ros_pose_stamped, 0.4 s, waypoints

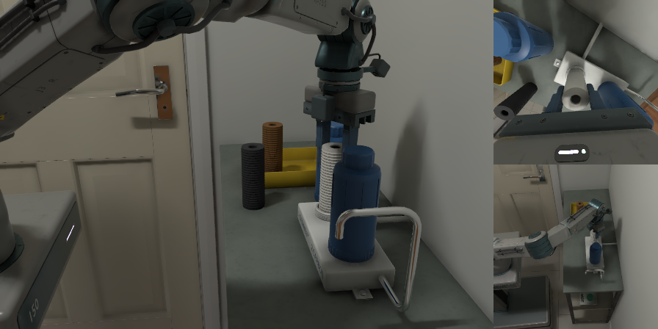R 625 92 995, 0 -1 -100, 48 -88 1, 42. Base. Camera 393 -563 1260, 12 92 -37, 99 -13 -2
pose: {position: {x: 0.6255, y: 0.0921, z: 0.9954}, orientation: {x: 0.969, y: 0.248, z: -0.002, w: 0.003}}
gripper: {position: 0.0425}
base: {forward: 0.0000, left: 0.0000, turn_left: 0.000}

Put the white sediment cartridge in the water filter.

pose: {position: {x: 0.6254, y: 0.0921, z: 0.9933}, orientation: {x: 0.969, y: 0.248, z: -0.001, w: 0.003}}
gripper: {position: 0.0724}
base: {forward: -0.0002, left: 0.0000, turn_left: 0.000}
